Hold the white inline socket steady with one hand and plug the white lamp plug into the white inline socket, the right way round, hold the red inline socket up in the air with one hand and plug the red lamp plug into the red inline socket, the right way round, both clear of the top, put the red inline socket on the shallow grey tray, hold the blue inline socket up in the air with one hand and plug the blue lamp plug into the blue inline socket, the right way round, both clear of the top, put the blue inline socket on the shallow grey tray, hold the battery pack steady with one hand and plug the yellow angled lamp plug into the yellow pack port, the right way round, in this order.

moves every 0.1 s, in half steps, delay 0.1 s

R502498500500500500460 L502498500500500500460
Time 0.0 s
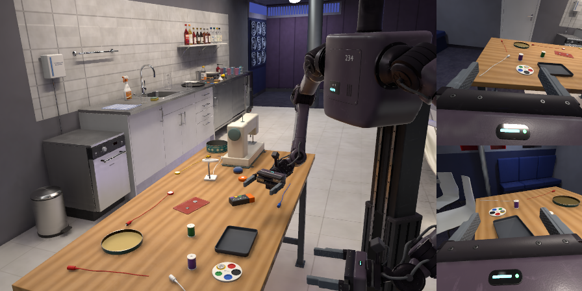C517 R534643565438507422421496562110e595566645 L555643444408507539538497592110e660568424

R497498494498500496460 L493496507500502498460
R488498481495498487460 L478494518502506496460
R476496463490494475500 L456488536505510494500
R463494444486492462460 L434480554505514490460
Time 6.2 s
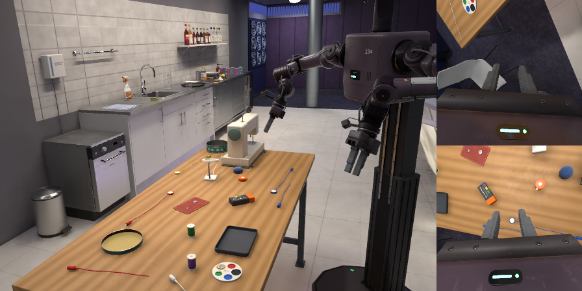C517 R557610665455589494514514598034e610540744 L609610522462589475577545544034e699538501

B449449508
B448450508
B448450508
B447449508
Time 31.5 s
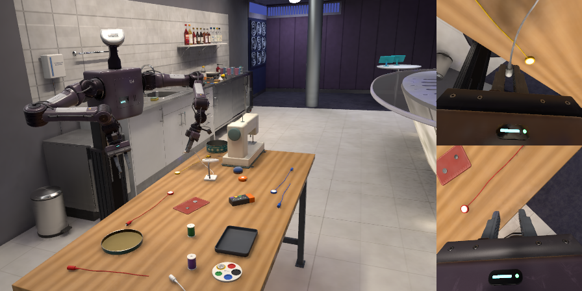C517 R387646633532589467413514453034e296576627 L447659741460591488529500404013e458563814

B508459523
B509455526
B509451529
B510448530
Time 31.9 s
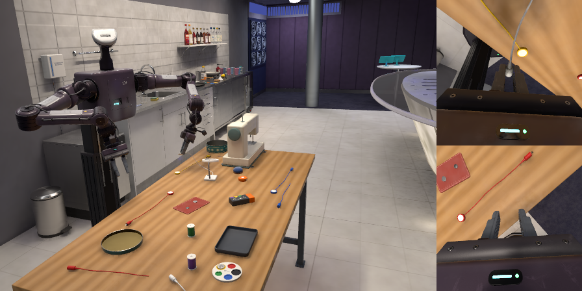C517 R389646619534589470417514447034e298576605 L441659731461591485536500407013e445563804

B511445531
B512442533
B512440535
B513438536
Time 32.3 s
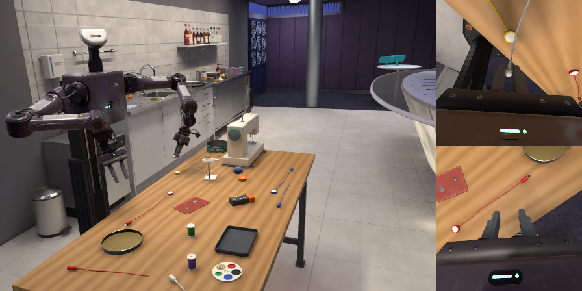C517 R393646600537589473422514438034e304576577 L433659717463591481545500411013e430563789

B513436536
B514435537
B514435538
B514434538
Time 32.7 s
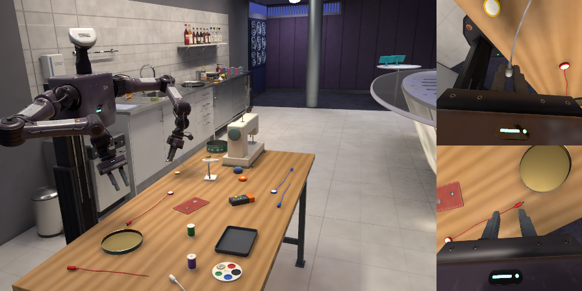C517 R400646579540589478430514430034e315576546 L426659700465591477555500417013e415563772

B513434538
B513435537
B513436537
B513438536
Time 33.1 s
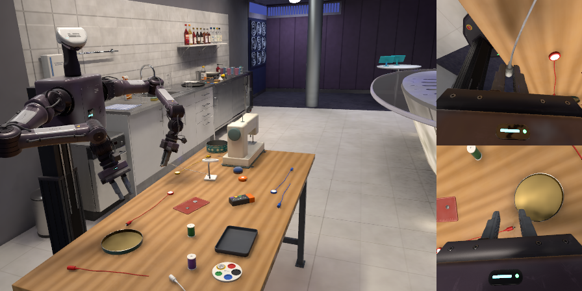C517 R409646559542589483439514422034e329576516 L422659682468591473565500424013e402563752

B512439535
B512441533
B512444532
B511447531
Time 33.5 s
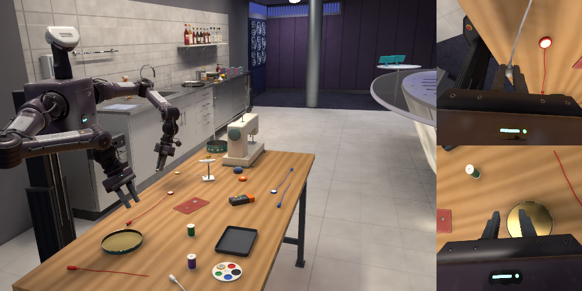C517 R420646541544589487448514416034e344576490 L419659665471591470572500431013e392563733

B509450529
B509454527
B508458524
B507462522
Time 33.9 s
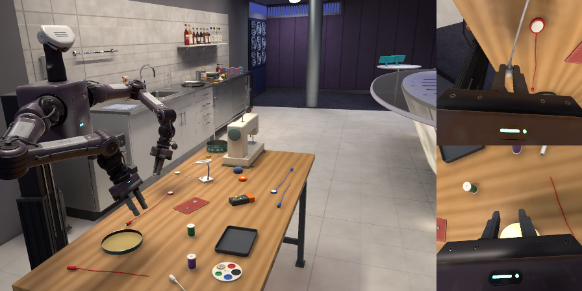C517 R430646528545589491455514412034e359576472 L418659651474591468578500438013e385563717

B507466520
B506471517
B504475514
B503480511
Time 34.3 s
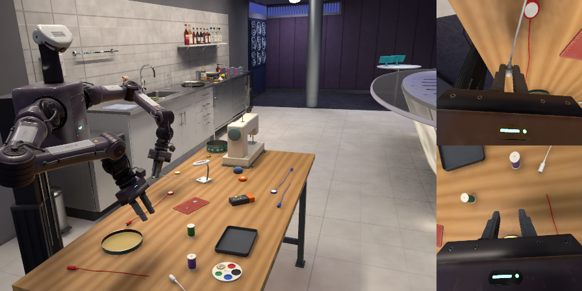C517 R438646520545589494460514409034e369576460 L419659642476591466582500442013e382563707

B503486508
B502491505
hold
hold
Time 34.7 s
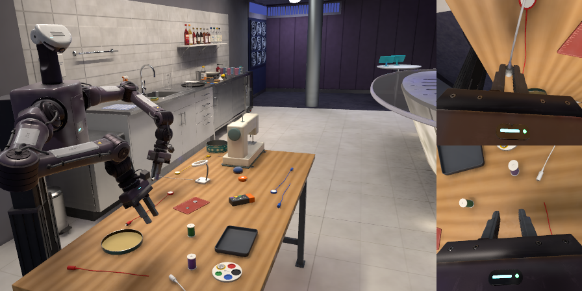C517 R441646517545589495462514408034e372576457 L419659639477591466583500444013e381563703

hold
hold
hold
hold
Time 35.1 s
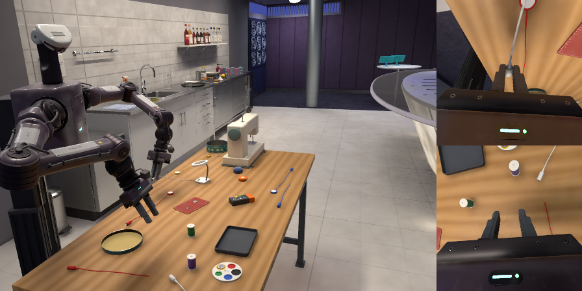C517 R441646517545589495462514408034e372576457 L419659639477591466583500444013e381563704

R503506490503504506500
R510514479505508515500
R520524464508514525500
R527534450513518535500e529524515
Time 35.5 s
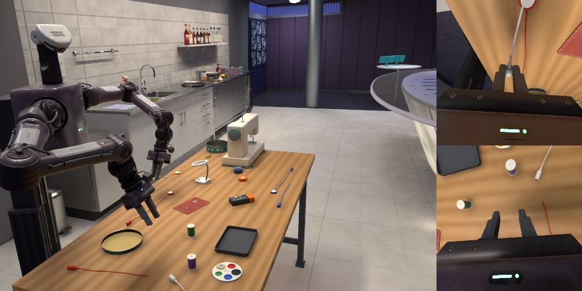C517 R443649514538592495457513410034e374578458 L419659639477591466583500444013e381563703

R532540441516520538500e535514516
R537540435516520538500e544508518
R537540433516520538500e556508526
R536538437519520536500e565506533
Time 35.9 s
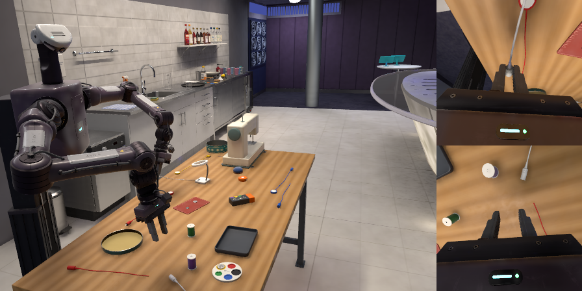C517 R451658500509600504441509420034e383580462 L419659639477591466583500444013e381563704

R531538447519518532500e571496537
R526536456517518528500e578484544
R520532464514516523500e577488552
R515528471512514519500e572496559
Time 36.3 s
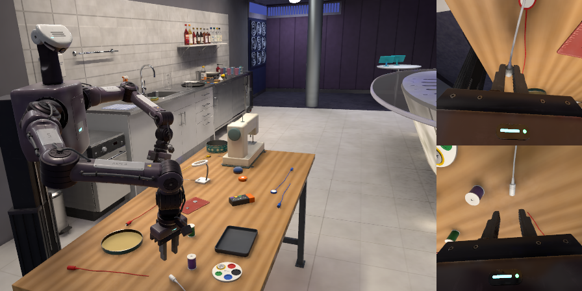C517 R458667489486597519429504430034e399578471 L419659639477591466583500444013e381563704

R506532480512512517500e575500570
R501534486510510517500e577504592
R501526488507508511500e570520601
R509508489e546522583
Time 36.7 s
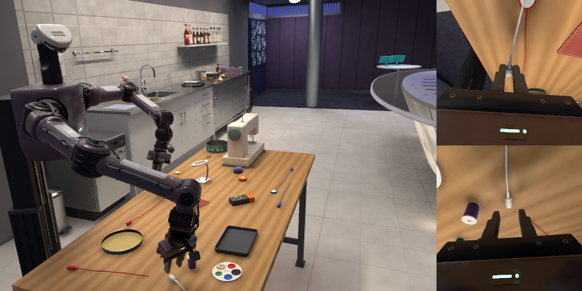C517 R460674485475592530423500436034e415579488 L419659639477591466583500444013e381563704

R502500496e520510544
R496496500e505502515
Re502502504
hold
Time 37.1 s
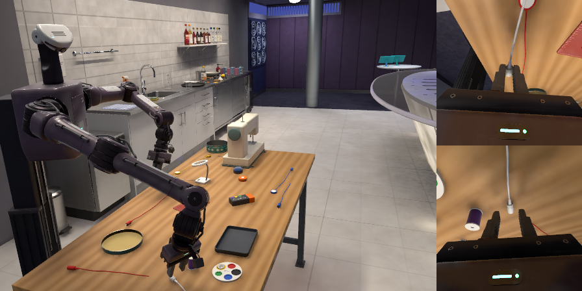C517 R461675484475592531423500437034e417580493 L419659639477591466583500444013e381563704

hold
R489512509498500498494
R484526515e484506476
R483528512e491506487
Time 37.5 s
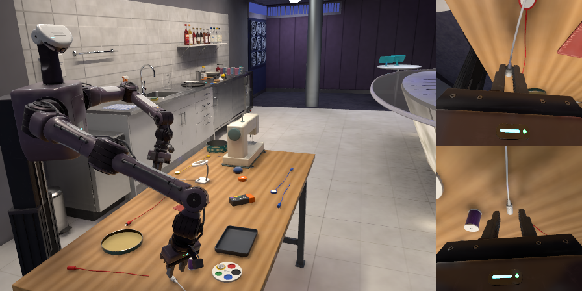C517 R461677485476592530423500437034e415581490 L419659639477591466583500444013e381563704

R485526511e496506498
R489518509e500506502
R493510507e502504504
hold
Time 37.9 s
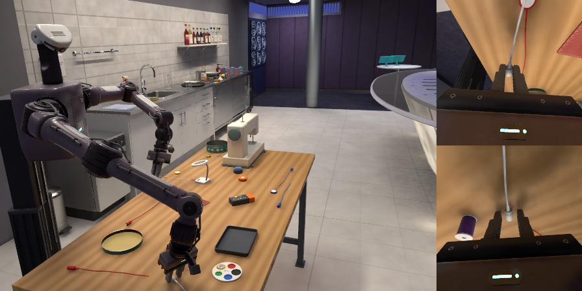C517 R459683487476592530423500437028e414582488 L419659639477591466583500444013e381563704

hold
R494496501
R494498503500500500472
hold
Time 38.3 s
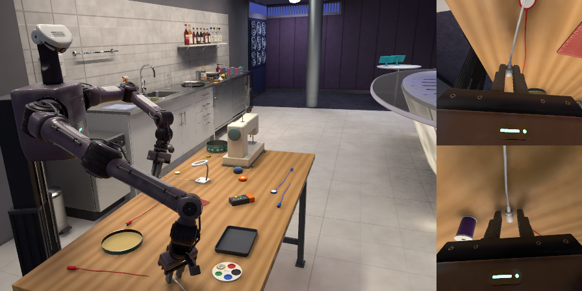C517 R459683487476592530423500437028e413581488 L419659639477591466583500444013e381563704

hold
R494498501
hold
hold
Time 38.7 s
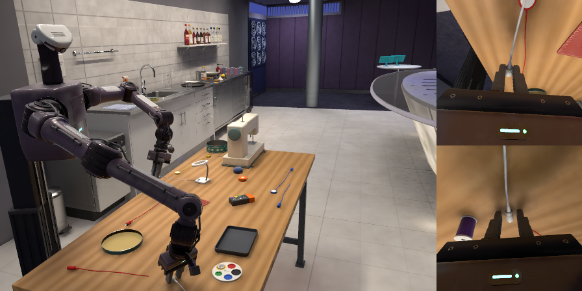C517 R459683487476592530423500437014e413582488 L419659639477591466583500444013e381563704

hold
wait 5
R495494506
hold
hold
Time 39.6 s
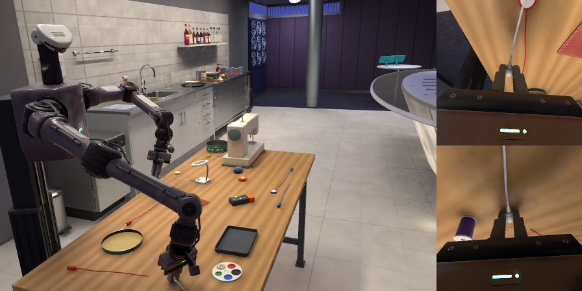C517 R459683487476592530423500436013e413581487 L419659639477591466583500444013e381563704

R494498501
hold
R494496503 L498498498
R493486507500502500500e495482487 L501500488500498498500
R490474515500504498500e485470464 L504500476498496496500
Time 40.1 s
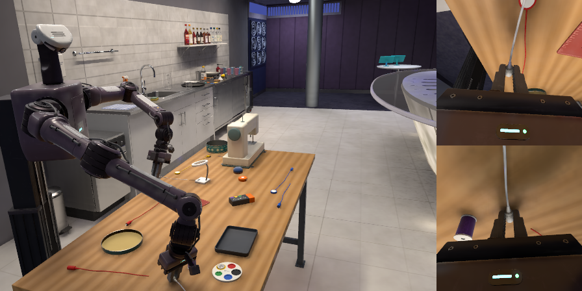C517 R458683488476592530423500437013e412579485 L419659638477591466583500445013e382564703

R485462529502508496500 L510500457496494496500
R480452542502514496500 L514500441497490494500
R479452552504516496500 L517500435499490494500
R478458560505518494500 L518500438499490494500
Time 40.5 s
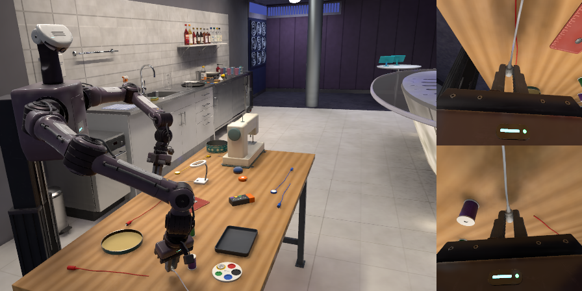C517 R456674495481593532418503443013e402573472 L422659628483591463586496449013e386566700

R478466564505518494500 L518502441497490494500
R475472566505518494500 L516500441497492494500
R473476568503516494500 L514502443499494494500
R475478570503516494500 L516500443499492494500e531508471
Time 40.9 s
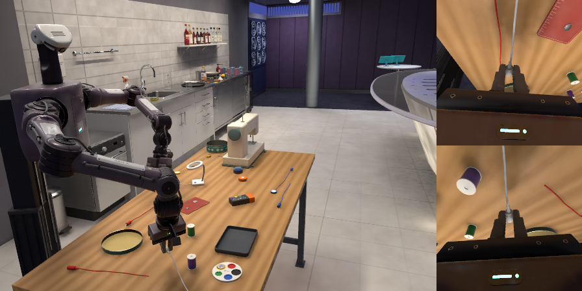C517 R451667509489592537411508455013e392571464 L426660614489591461589492455013e392569695

R473482572503516494500 L516500445499492494500e531506469
R473484572503516494500 L516500443499492494500e529510469
R475486572503516494500 L516500443499492494500e527512469
R475488572503516494500 L516500445499492494500e530512463
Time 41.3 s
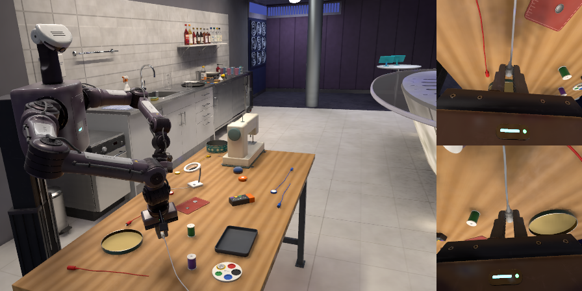C517 R445664525498592539406512467013e387571461 L430660601495591460591488461013e398571688

R475488572503516494500 L516500445499492494500
R475490570503516494500 L516500443499492494500
R479492570501518494500 L516500441499492494500
R481494570501520494500 L516500439499492494500
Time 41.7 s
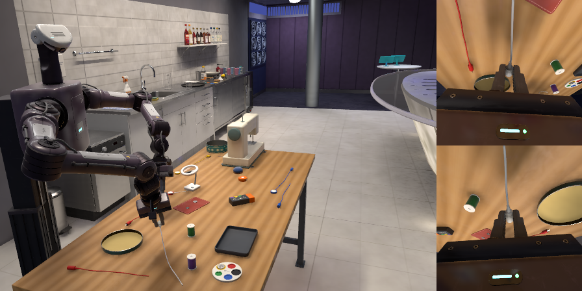C517 R441662540508591540404517480013e388573462 L434661588502591459593483467013e404574680

R483494569501520492500 L518500439499490492500
R486496563501520492500 L518500441499490492500
R489496547501516494500 L513500453499492494500
R493496529500512496500 L507498471498494496500
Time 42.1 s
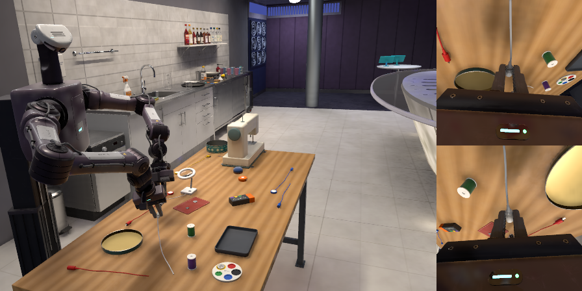C517 R438661554518590539403522495013e391576465 L438661574509591458594478473013e409577670

R496498516 L503498486
R497498506500502498500
hold
hold
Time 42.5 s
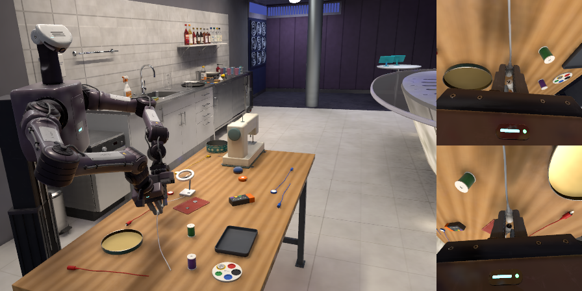C517 R438661557522590538403524499013e392577465 L439661571511590458594477475013e409577668

hold
R498500500
L498498504
hold
L498498504
hold
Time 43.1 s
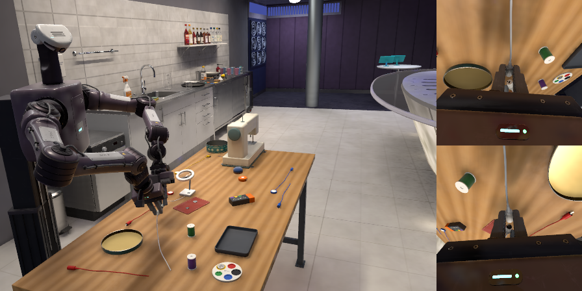C517 R438661557522590538403524499013e392577465 L439661572511590458594477475013e409577669

hold
hold
R504498502499498490500 L502498502501496506500e507492489
R510498505500494476500 L506498503503490514500
R516498506502492462500 L512498503502484524500
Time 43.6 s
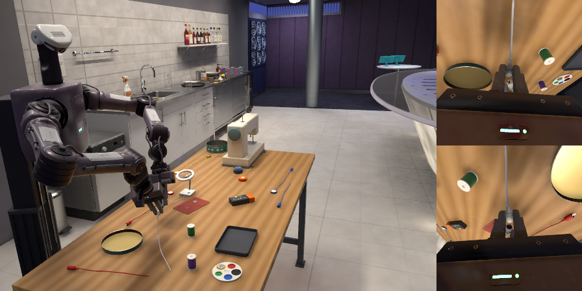C517 R439661557528588538405532497013e390577464 L440661572508591459596482478013e410576667

R521498506505490452500 L512500501501480530500
R523498506505490448500 L514498501501478532500
R523496506505490446500e475510491 L516498504501478534500
R523496506507490446500 L516498504499478534500
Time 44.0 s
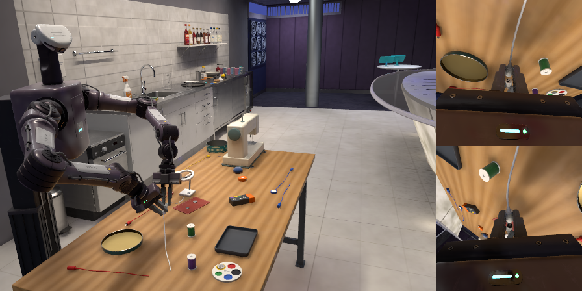C517 R444661559555571544424564491013e383579461 L444661572491591460600507495013e412577661

R524496504509490447500 L516498504497478532500
R522498504510490445500 L514498501497480532500
R522496504510492445500 L514498501495480534500
R520496504509492447500 L512498501493478533500
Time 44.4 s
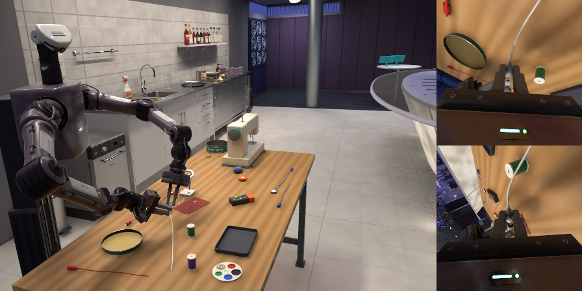C517 R450660559574541553456590492013e382587464 L448661572475586455594533510013e413579653

R514496505511490449500 L508498501493480529500
R505498507510492459500 L502498500494484523500
R500498504507496471500 L498498502494488518500
R498496504504498484500 L498498502497494510500
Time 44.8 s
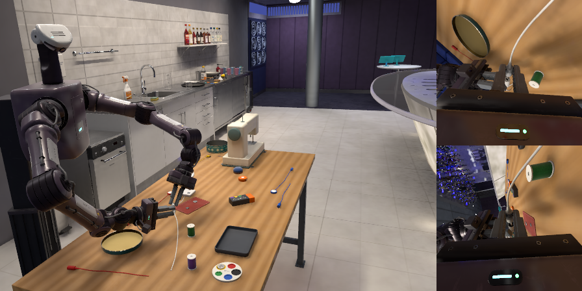C517 R452660560580513559486599496013e383597469 L449661572465577447584551520013e414581647

R498498502 L496498502
hold
hold
hold
hold
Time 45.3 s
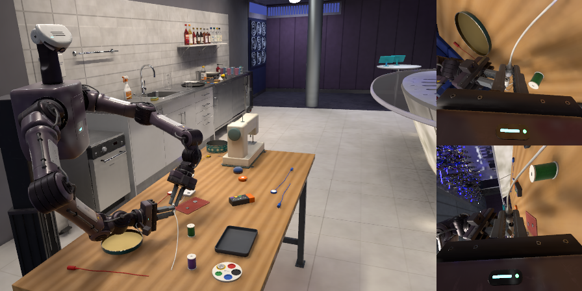C517 R452660560580511559488599497013e383598470 L449661572464577447583552520013e414581646

R500498502
R502500502e510500505 L496498504
hold
L496498502
hold
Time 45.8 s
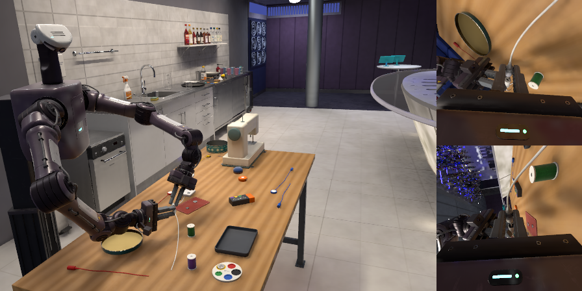C517 R453660560580511559488599497013e384598470 L449661572465577447583552520013e414581647

hold
L496498496498500500500
L499496490496502500500
L501496490
L501498494
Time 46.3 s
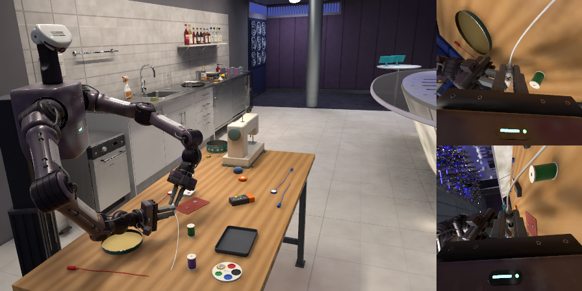C517 R453660560580511559488599497013e384598470 L449661570464576446583553519013e414581644

L497498494
L499498494
R495498506500498500500 L499498490498498500500
R495498512 L499498486
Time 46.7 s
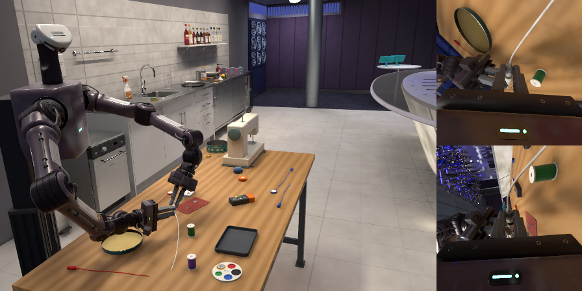C517 R453660560580511559488599497013e384598470 L450661569464576446583553519013e414581642

R495498514 L500498484496500498500
R492496517502496498500 L500496482
R492496519502494500500 L498496482496498498500
R492496521 L498496482
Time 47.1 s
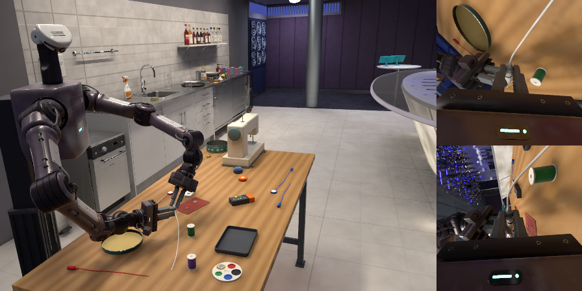C517 R453661560580511558489599496013e384598470 L451661567464576446583552519013e414581641

R492496517502494500500
hold
R493496513502496500500 L497496492496500500500
R495496508502498500500 L494496497
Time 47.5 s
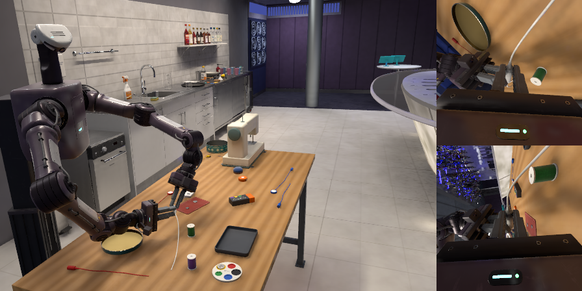C517 R453661560580512559488599496013e383598470 L451661567464576446583552519013e414581640

R496496504 L494498501498500498500
R496498500500500500500 L493498505500502500500
R498498502 L496498504500500500500
R498498502500500498500 L498498500
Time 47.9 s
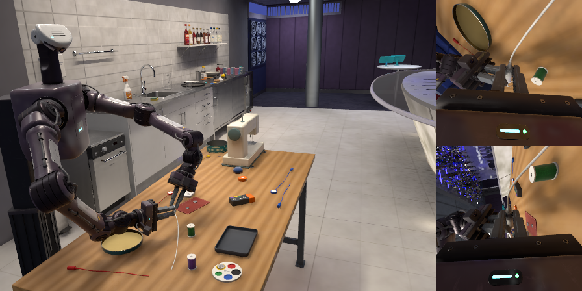C517 R453660560580512559488599497013e383598470 L450661567464576446583552518013e414581641

R498498504
hold
hold
L496498500498500500517
hold
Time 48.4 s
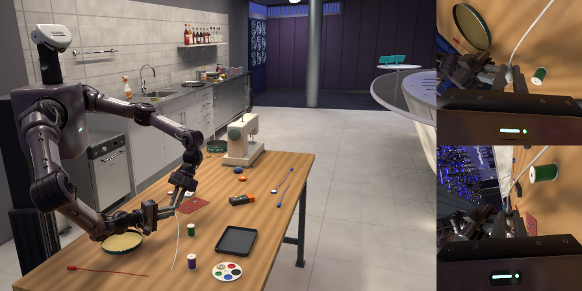C517 R453660560580511559489599497013e383598470 L451661567464576446583552519013e414581641

hold
hold
hold
hold
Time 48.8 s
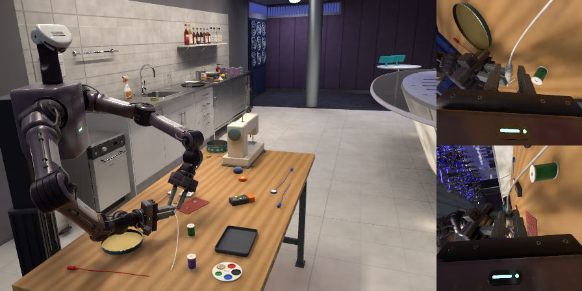C517 R453660560580511559489599497013e383598470 L451661567464576445583552518030e414581640

L496496504
R498498502500500502500 L499488510
R498498502500500504500 L504476519500502498500
R498500500497502512500 L503460530501506494500e510468525
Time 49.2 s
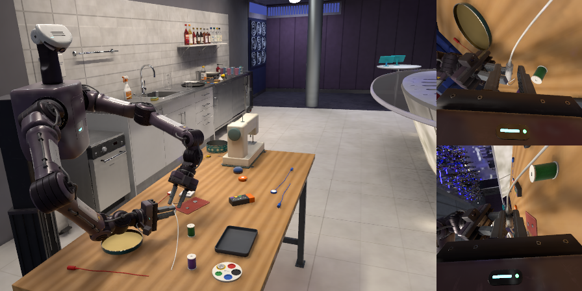C517 R453660560580512559487599497013e383598470 L451658568464576446584552518030e414579642

R498502500494502521500 L498448538503512490500e508454539
R496504500493504533500 L484452537503518486500e504460543
R494508499491506545500 L469466529504522482500e497472546
R494510497489506549500 L458480522504522482500
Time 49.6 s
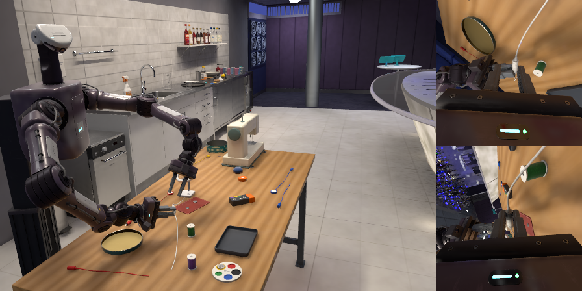C517 R452662560576535555463593493013e383590465 L449649576466581452590542508030e415571654

R492512495489504551500 L450488517502522482500
R492514495491504553500 L446496513500522482500
R490514495491506553500 L443500510500520484500
R489516493491506553500 L439504510501520486500
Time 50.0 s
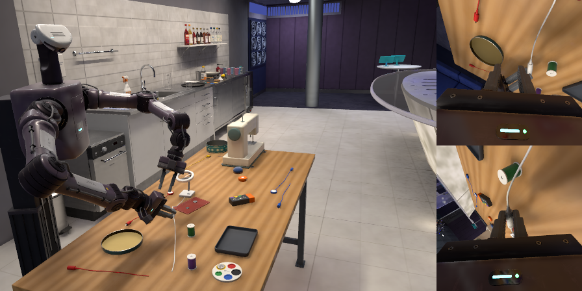C517 R451665558558565549430570490013e384581463 L438648579470586458595530493030e412570665

R489520493490506555500e542486518 L437504508500520484500
R489522493490506555500e552494527 L433506507498520484500
R488522495493506554500e553500533 L431508507498520484500
R486524495493506554500 L433508505498520484500
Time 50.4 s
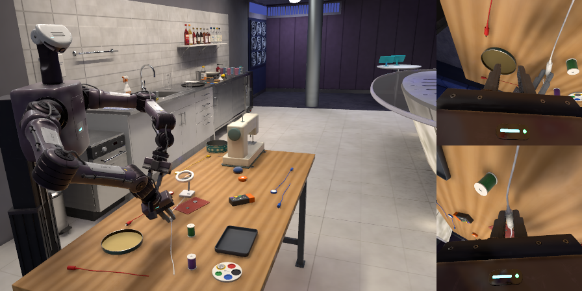C517 R449670556529586543407536491013e394580467 L423649580475589461596517478030e409571672

R486524495493506552500 L431508505498520484500
R488530497496504542500 L427508507496522483500
R490534497497504532500 L427506507495522485500
R492530497498502518500 L439504506495516487500
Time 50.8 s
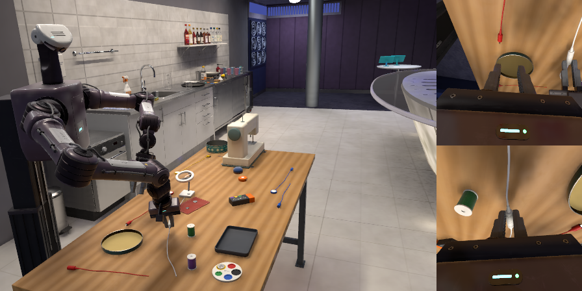C517 R447677555501592539400504494013e403582475 L408651581480591462592504462030e405573678

R494524499499500508500 L459500506497510492500
R496522502 L478498504
R498522500
R500516500
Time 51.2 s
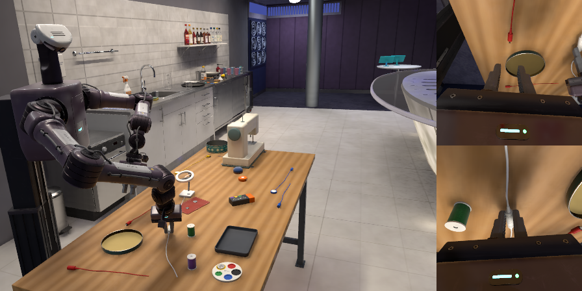C517 R447682555497592539400500494013e404585478 L402651582482591462591500458030e404574680

R498506502
R498500502
hold
hold
hold
